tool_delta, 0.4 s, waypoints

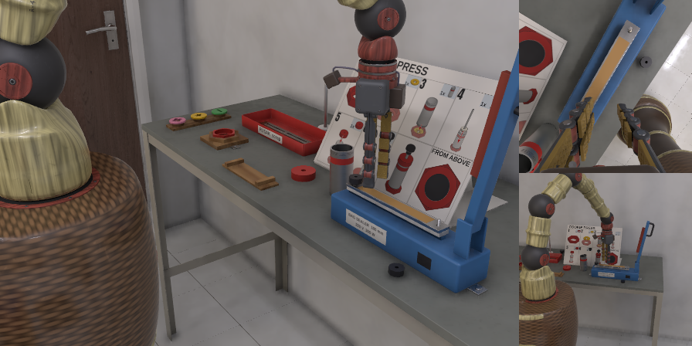R 193 425 952, 1 100 0, -41 0 -91, 38. Base. Camera 1385, -1 40 91, 100 3 0

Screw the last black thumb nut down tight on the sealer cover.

R525533501500500447500 B500500500
